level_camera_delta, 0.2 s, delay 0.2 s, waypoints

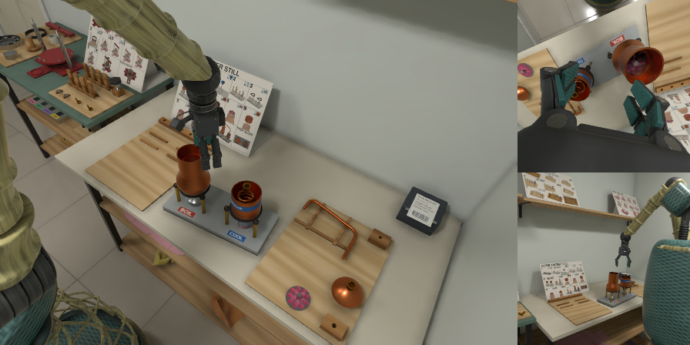R -108 610 651, 0 100 1, -32 -1 95, 86. Base. Camera 913, 4 72 69, 100 -5 0

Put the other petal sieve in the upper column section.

R536518462499498500497 B500500501
